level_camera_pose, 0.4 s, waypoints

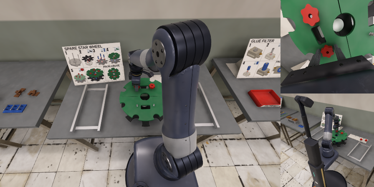R -20 570 462, 0 100 0, -6 0 -100, 46. Base. Head -3 54. Camera 734, 0 81 58, 100 0 0
R495642366500600500494500400046 B500500500 E500500

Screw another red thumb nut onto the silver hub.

R500630369500600500506500400050
